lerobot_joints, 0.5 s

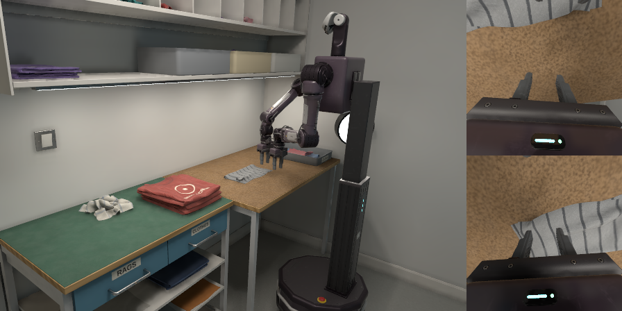R joints 74 5 -126 64 -50 0 -14, 473 -51 877, 0 0 -100, 20 98 0, 44. L joints -2 0 -42 86 15 -84 13, 357 -11 878, 0 0 -100, -25 -97 0, 44. Torso joints 942. Base. Camera -599 1765 1517, 57 -78 -28, -80 -60 3
{"right_j1.pos": 73.7, "right_j2.pos": 5.1, "right_j3.pos": -125.9, "right_j4.pos": 63.8, "right_j5.pos": -49.8, "right_j6.pos": 0.1, "right_j7.pos": -14.4, "right_grip.pos": 40, "left_j1.pos": -1.6, "left_j2.pos": -0.1, "left_j3.pos": -41.8, "left_j4.pos": 85.6, "left_j5.pos": 14.6, "left_j6.pos": -84.2, "left_j7.pos": 13.0, "left_grip.pos": 40, "t1.pos": 942.0, "forward.pos": 0.0, "left.pos": 0.0, "turn_left.pos": 0.0}

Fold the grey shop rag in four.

{"right_j1.pos": 73.9, "right_j2.pos": 3.6, "right_j3.pos": -127.4, "right_j4.pos": 63.6, "right_j5.pos": -49.1, "right_j6.pos": 0.9, "right_j7.pos": -19.0, "right_grip.pos": 42, "left_j1.pos": -1.1, "left_j2.pos": -1.9, "left_j3.pos": -45.0, "left_j4.pos": 83.7, "left_j5.pos": 20.2, "left_j6.pos": -83.6, "left_j7.pos": 19.9, "left_grip.pos": 42, "t1.pos": 942.0, "forward.pos": 0.0, "left.pos": 0.0, "turn_left.pos": 0.0}
